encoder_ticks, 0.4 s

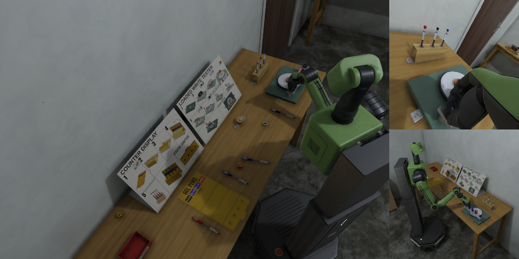R joints 17 13 114 -95 32, 540 -241 92, 6 11 -99, 87 -49 0, 18, tips 11 29 124, 25 62 124, 6 63 124, -10 43 56. Torso joints 689. Base. Camera -311 624 1294, 58 -17 -80, -42 -90 -11
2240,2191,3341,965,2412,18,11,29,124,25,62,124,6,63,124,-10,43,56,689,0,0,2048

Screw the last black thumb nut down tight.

2226,2197,3352,980,2502,3,27,63,109,21,48,119,5,48,118,-10,43,56,689,0,0,2048
